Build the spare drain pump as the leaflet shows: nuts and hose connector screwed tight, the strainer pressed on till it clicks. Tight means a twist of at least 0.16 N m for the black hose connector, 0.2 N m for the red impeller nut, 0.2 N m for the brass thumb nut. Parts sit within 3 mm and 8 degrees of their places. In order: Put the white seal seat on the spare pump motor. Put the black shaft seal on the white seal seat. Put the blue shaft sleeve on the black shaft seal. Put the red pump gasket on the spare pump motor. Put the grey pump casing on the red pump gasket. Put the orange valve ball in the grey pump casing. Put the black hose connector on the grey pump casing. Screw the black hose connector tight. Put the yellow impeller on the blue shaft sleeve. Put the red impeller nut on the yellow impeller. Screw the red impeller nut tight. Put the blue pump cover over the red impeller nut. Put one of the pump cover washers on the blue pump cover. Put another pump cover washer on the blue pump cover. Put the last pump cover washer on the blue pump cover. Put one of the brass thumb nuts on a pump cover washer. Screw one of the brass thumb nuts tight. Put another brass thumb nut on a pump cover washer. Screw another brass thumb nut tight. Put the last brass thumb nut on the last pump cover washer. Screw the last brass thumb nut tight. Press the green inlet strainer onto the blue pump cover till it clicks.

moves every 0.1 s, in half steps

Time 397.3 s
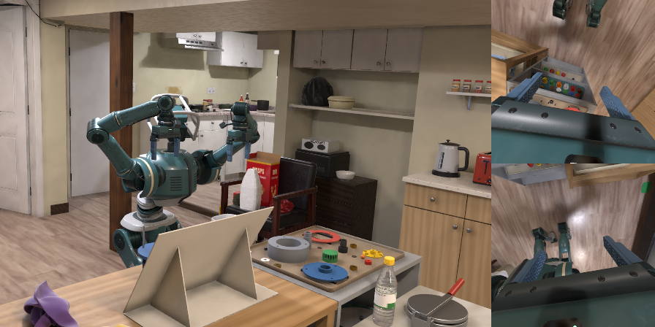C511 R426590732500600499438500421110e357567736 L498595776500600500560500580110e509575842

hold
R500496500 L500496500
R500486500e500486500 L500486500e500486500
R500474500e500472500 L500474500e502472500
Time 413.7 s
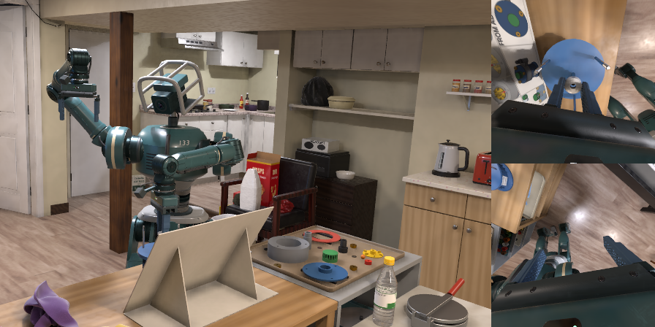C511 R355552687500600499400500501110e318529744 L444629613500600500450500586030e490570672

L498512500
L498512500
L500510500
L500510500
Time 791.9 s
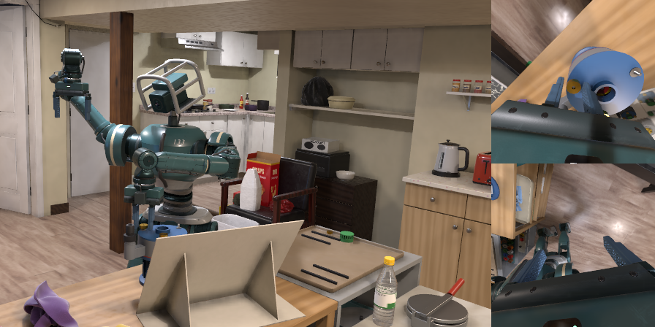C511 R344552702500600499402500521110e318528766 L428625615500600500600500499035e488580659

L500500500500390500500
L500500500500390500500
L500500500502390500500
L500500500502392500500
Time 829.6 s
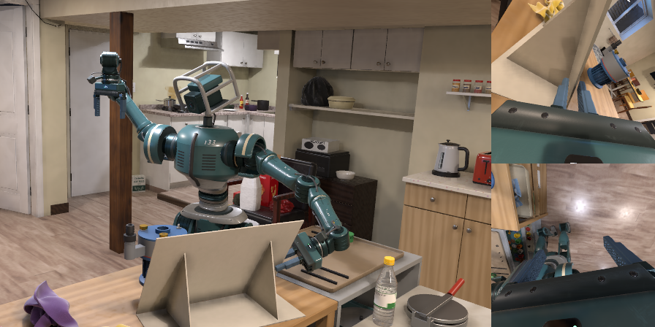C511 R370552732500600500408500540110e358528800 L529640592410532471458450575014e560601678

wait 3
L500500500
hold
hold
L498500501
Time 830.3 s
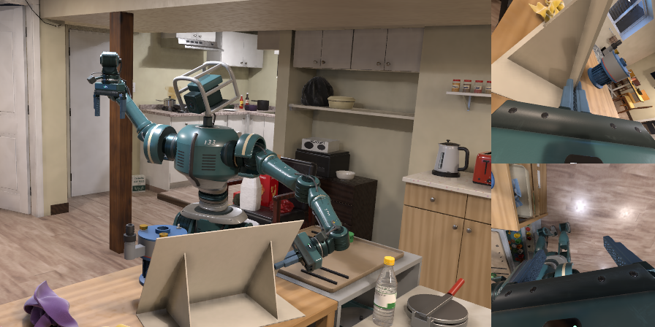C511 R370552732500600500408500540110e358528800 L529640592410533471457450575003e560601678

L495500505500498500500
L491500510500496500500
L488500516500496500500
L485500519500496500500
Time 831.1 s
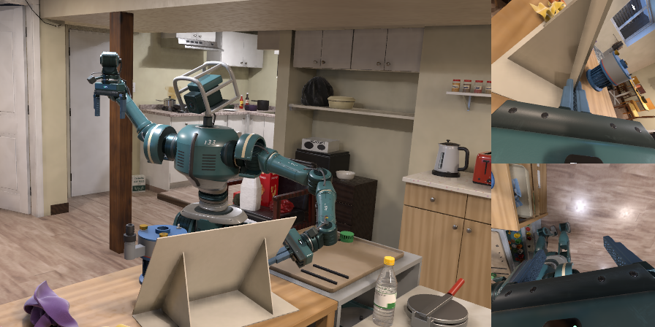C511 R370552732500600500408500540110e358528800 L522640598413533462450450571003e574596689

L473498532502492500500
L471498534502494500500
L471500534502494500500
L471500534502492500500
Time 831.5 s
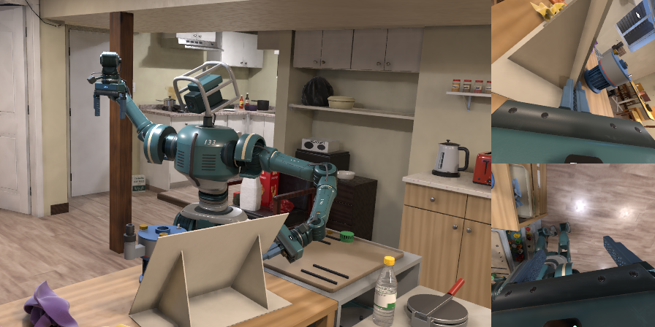C511 R370552732500600500408500540110e358528800 L516640605417533456445450567003e579592696

L473498532502492500500
L476498531502494500500
L476500529502494500500
L477500527502494500500
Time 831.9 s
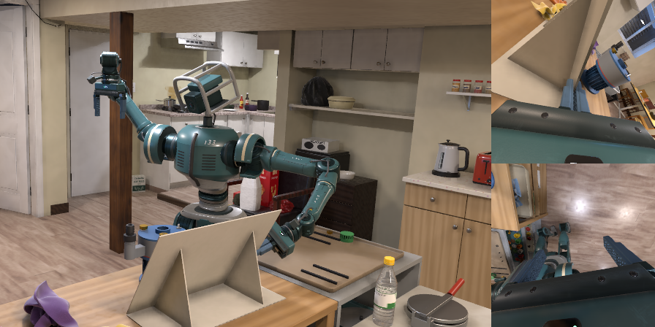C511 R370552732500600500408500540110e358528800 L511640611420532450440450563003e582589700

L479500526502494500500
L482500522500496500500
L487500517500498500500
L491500512502500500500
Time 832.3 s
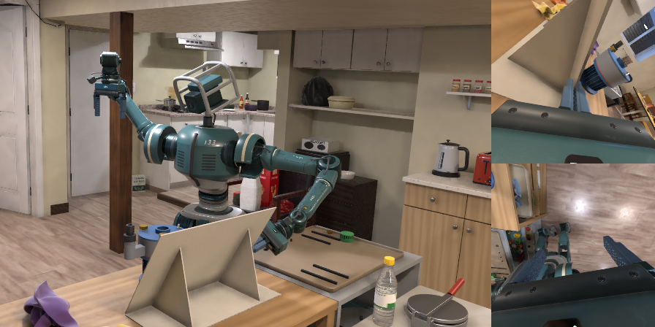C511 R370552732500600500408500540110e358528800 L507640616422533446437451560003e583587703

L494500509502500500500
hold
hold
hold
hold
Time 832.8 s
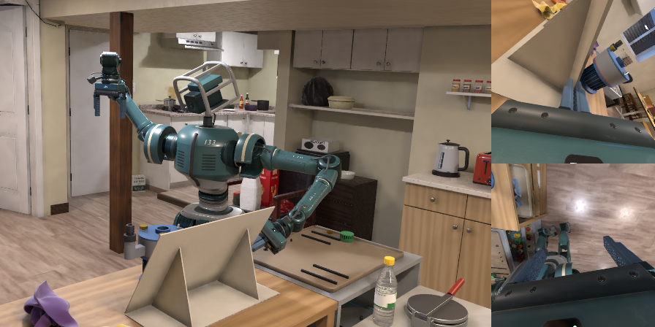C511 R370552732500600500408500540110e358528800 L506640616423533446437450560003e583586703

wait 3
L497500503
hold
L499502504
hold
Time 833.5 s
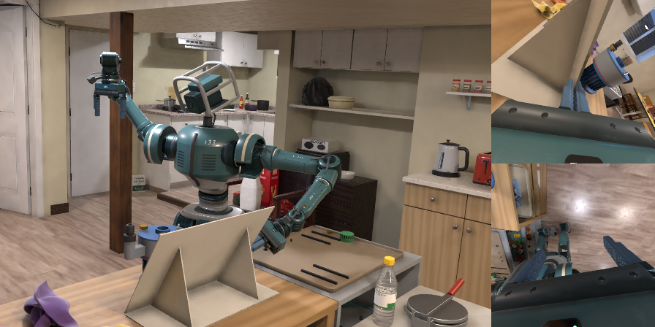C511 R370552732500600500408500540110e358528800 L506640617423533445437450560003e583586703

hold
L500500502502500500533
hold
hold
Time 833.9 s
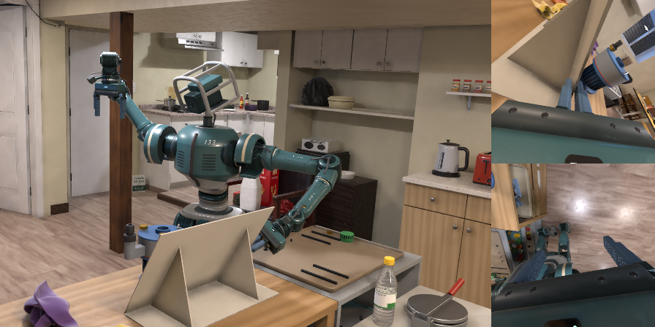C511 R370552732500600500408500540110e358528800 L506640617423533445437450559013e583586703

L502500500500502500500
hold
hold
L501500502
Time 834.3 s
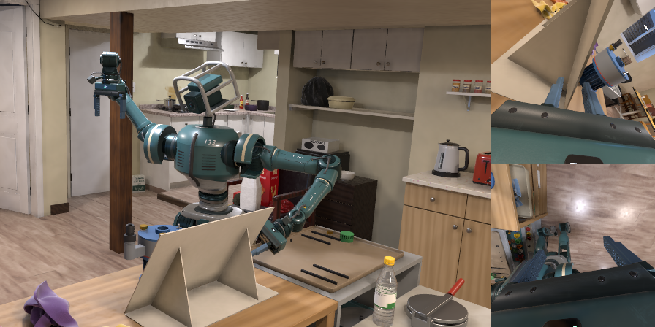C511 R370552732500600500408500540110e358528800 L506640617422533446437450560036e583586703

L516494512
L532488522
L542482529
L545482534
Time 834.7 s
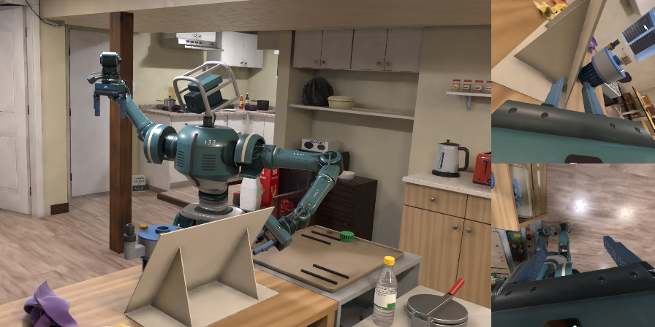C511 R370552732500600500408500540110e358528800 L512637621422533446437450560036e585582708

L547484534500500498500
L547488534503500495500e511470540
L551496535512500484500
L556504539521500472500
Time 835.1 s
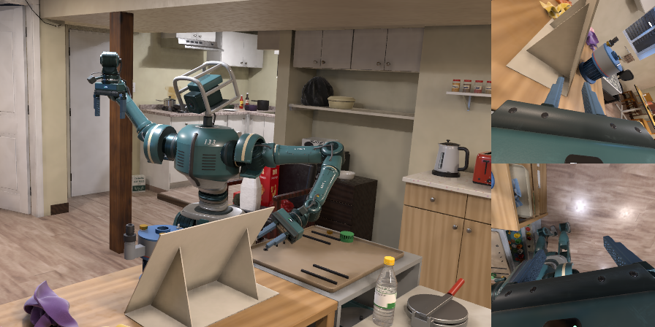C511 R370552732500600500408500540110e358528800 L522635629425539447434451558036e588574716

L564510543526500463500
L567510546526500461500
L570512549529500460500
L568512548529502460500
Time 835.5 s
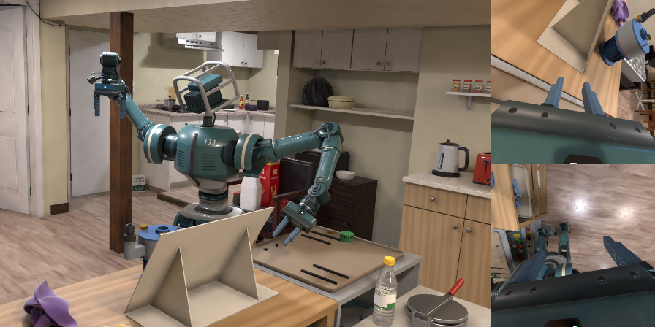C511 R370552732500600500408500540110e358528800 L537637638440568457422461549036e584555720

L568510548528502462500
L570508549528500462500
L572506549529500460500
L572506549529500460500e432432467
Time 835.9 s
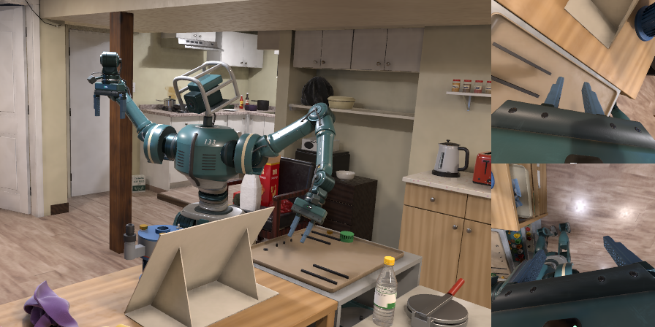C511 R370552732499600500408500540110e358528800 L552639649463589474413476542036e572538717

L572506551528500462500e431442462
L570504549528500464500
L562504542525500467500
L551502535519500472500
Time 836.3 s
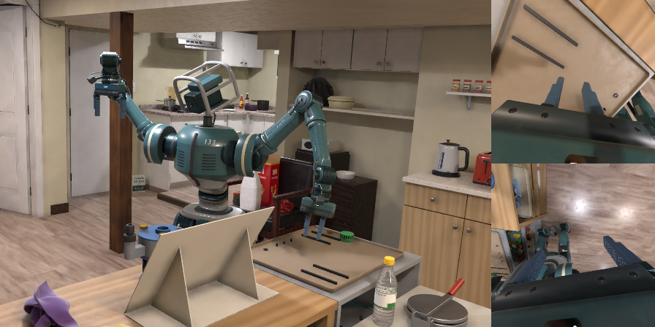C511 R370552732499600500408500540110e358528800 L567640659489599493408492539036e559528709

L535500525513500481500e477492486
L523500516509500488500e493498496
L513502507
hold
